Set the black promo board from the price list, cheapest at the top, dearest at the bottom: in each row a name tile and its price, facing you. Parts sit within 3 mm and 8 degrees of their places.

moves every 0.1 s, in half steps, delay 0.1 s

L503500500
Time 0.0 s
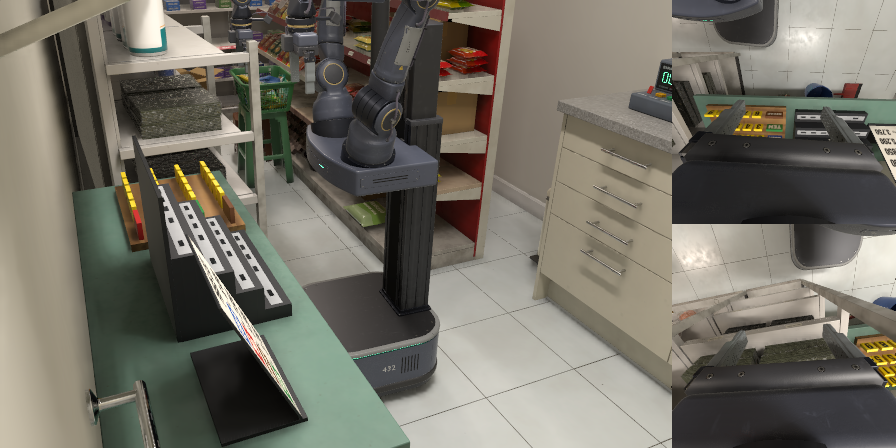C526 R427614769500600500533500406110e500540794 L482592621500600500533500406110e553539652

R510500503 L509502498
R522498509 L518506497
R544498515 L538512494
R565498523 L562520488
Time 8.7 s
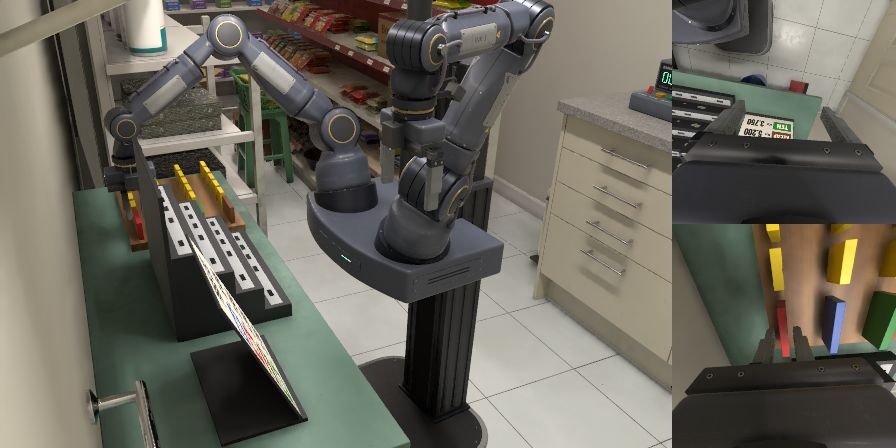C526 R381664589500600500592500539026e438563623 L530600478500600500548500412110e584541534

R503500500
R503500500500500500474
hold
hold
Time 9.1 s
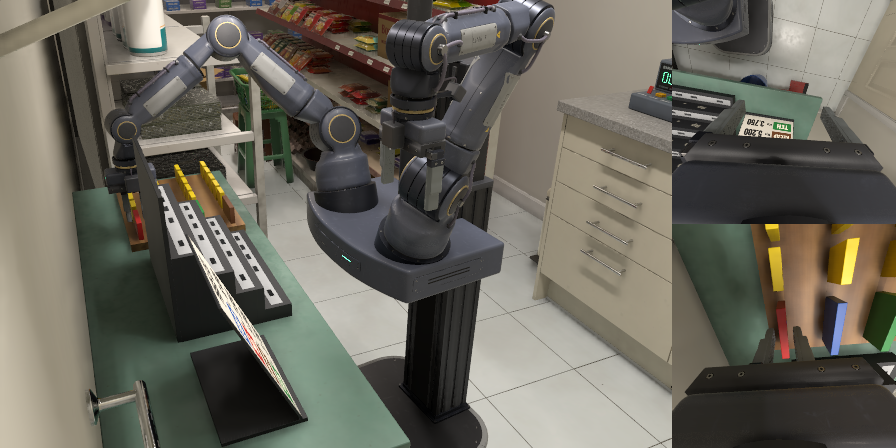C526 R381665589500600500592500538026e438564622 L530600478500600500548500412110e584541534

hold
hold
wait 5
R503496500
hold
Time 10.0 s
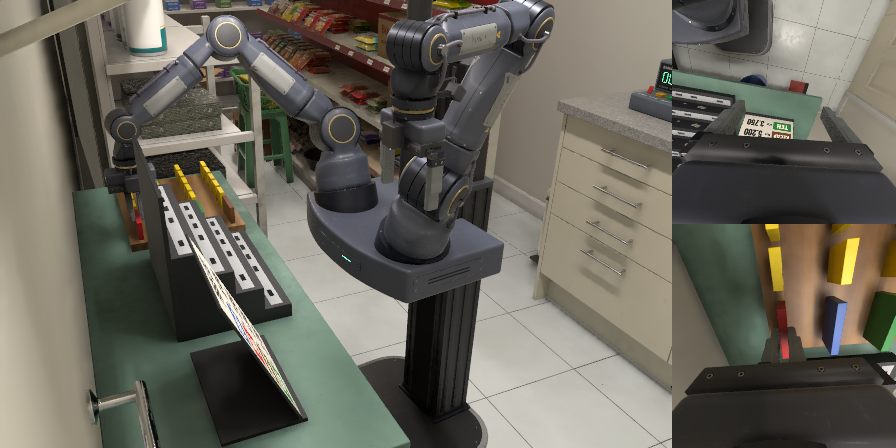C526 R381665589500600500592500538011e438564622 L530600478500600500548500412110e584541534

hold
hold
R501480502
R501456502
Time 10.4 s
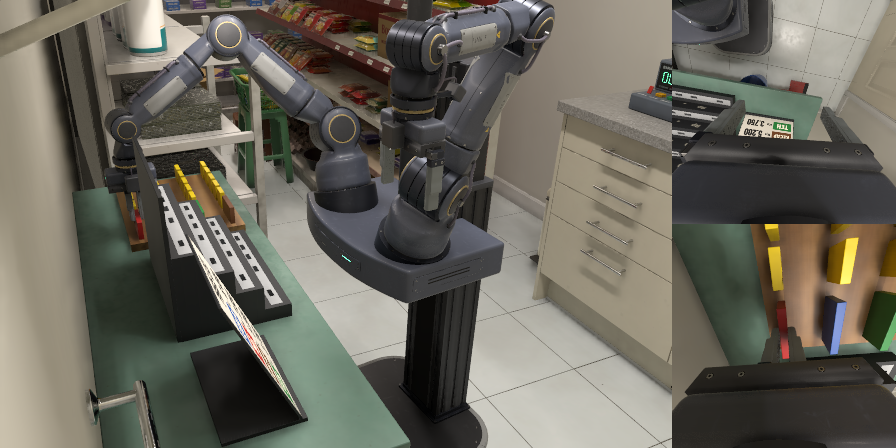C526 R382663589500600500592500538011e439563623 L530600478500600500548500412110e584541534

R503424500
R509400498
R524394492
R541398484
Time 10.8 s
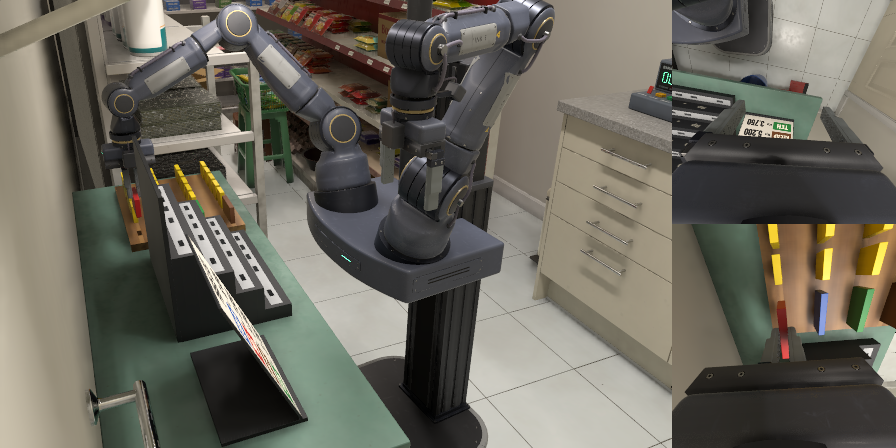C526 R384644588500600500592500538011e446556625 L530600478500600500548500412110e584541534

R550402477
R558406474
R563418467
R568428454
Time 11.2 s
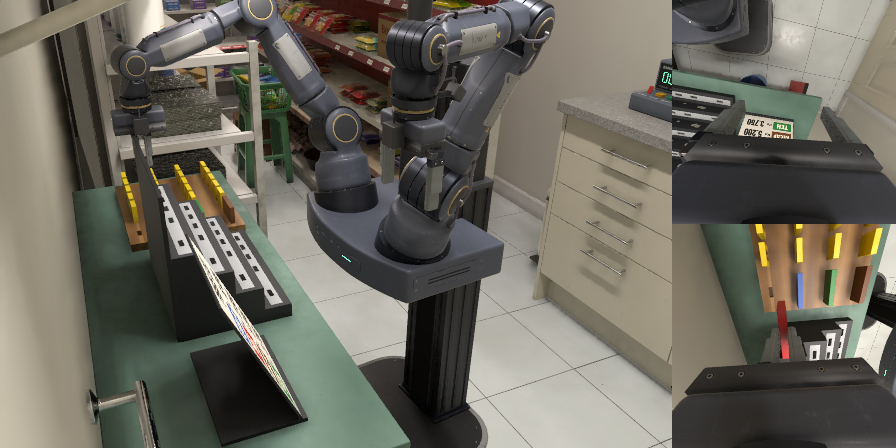C526 R394626583500600500592500538011e455549627 L530600478500600500548500412110e584541534

R567454436
R564476419
R556488405
R544494399
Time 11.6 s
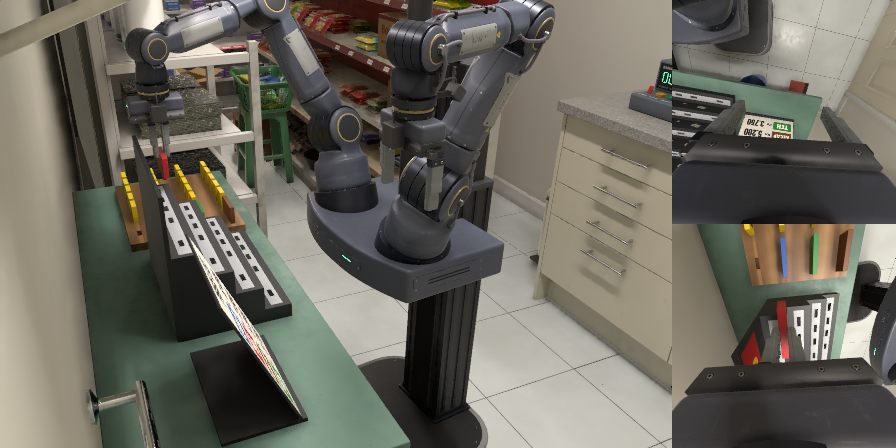C526 R408617568500600500592500538011e461545625 L530600478500600500548500412110e584541534

R537496399
R537494397
R537494397
R537494397
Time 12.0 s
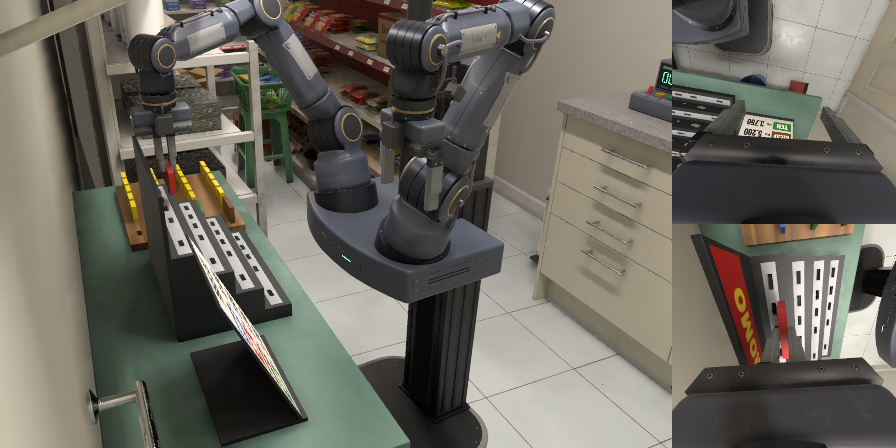C526 R417616542500600501592500538011e458549608 L530600477500600500548500412110e584541534

R537496397
R537496397
R537494397
R535494401
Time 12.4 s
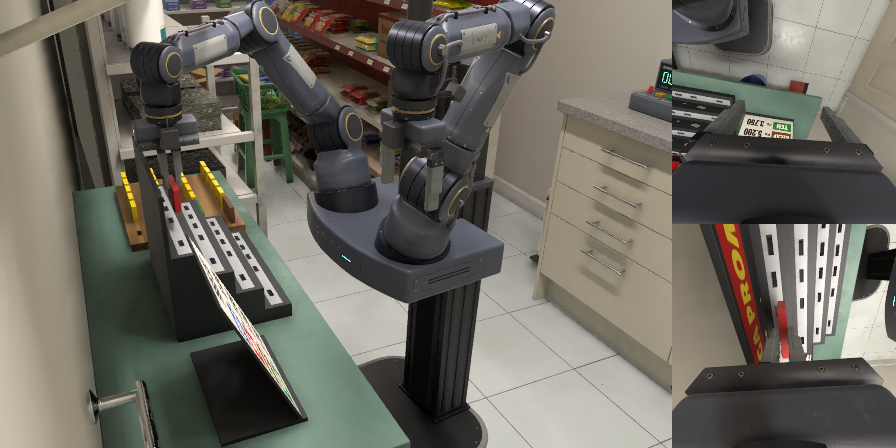C526 R425615519500600501592499538011e458555590 L530600477500600500548500412110e584541534

R532498410
R527502427
R515512456
R505520486
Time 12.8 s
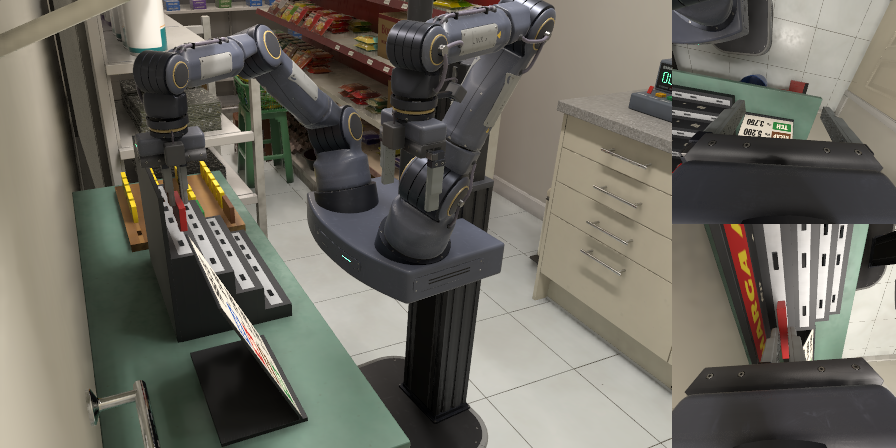C526 R431616503500600501592500539011e460562576 L530600477500600500548500412110e584541534

R500514500
hold
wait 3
R501498504
R502498506
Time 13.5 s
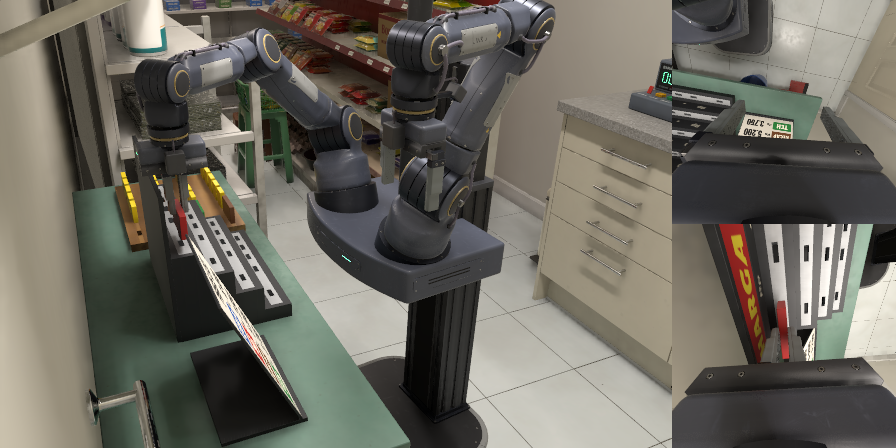C526 R431618502500600500592500538011e460564575 L530600477500600500548500412110e584541534

hold
hold
R500498503
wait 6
R498508501
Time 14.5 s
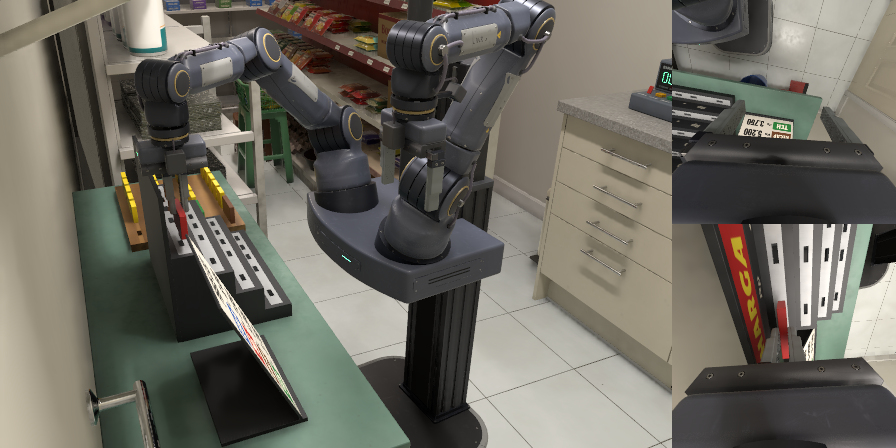C526 R431618502500600500592500538011e459563575 L530600477500600500548500412110e584541534

R496518501
R497522502
R500520503
R502518503
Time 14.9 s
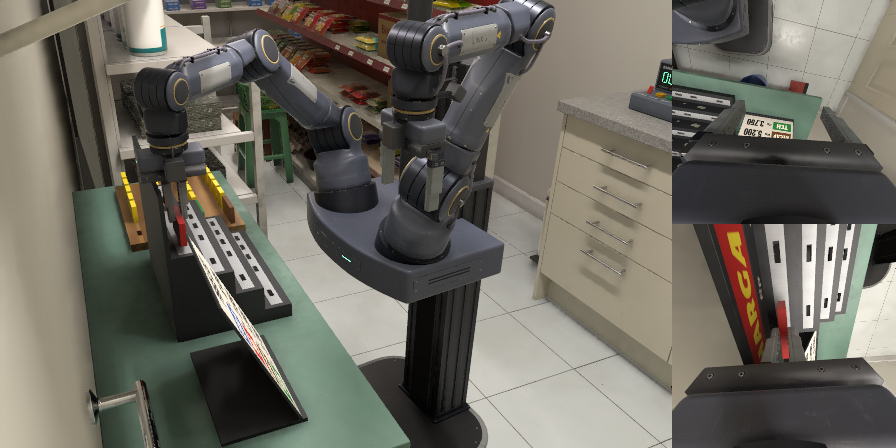C526 R430622502500600500592500538011e459564575 L530600477500600500548500412110e584541534

R501514502
R500508503
hold
hold
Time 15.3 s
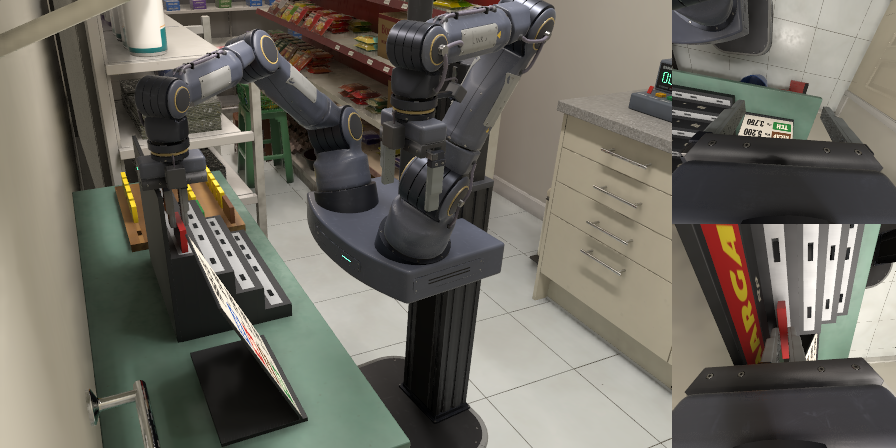C526 R430625502500600500592500538011e458564575 L530600477500600500548500412110e584541534

R501500502500500500510
R501500502500500500507
hold
hold
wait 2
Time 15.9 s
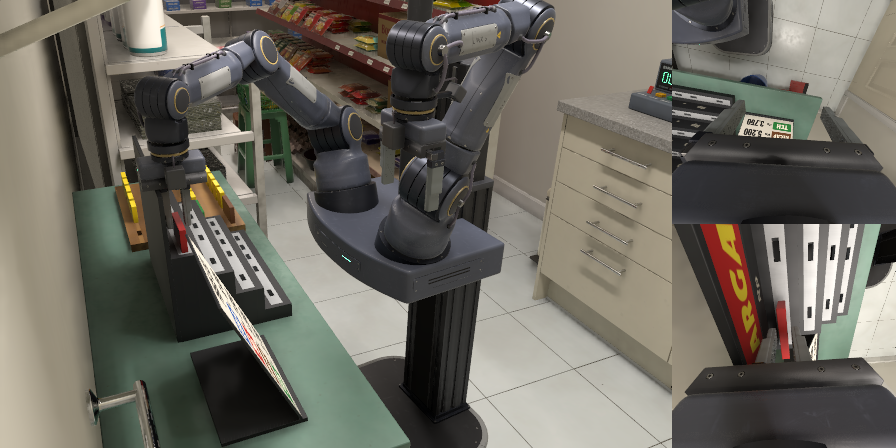C526 R430625502500600500592499538021e458565575 L530600477500600500548500412110e584541534

hold
hold
hold
R501482504
R499466508
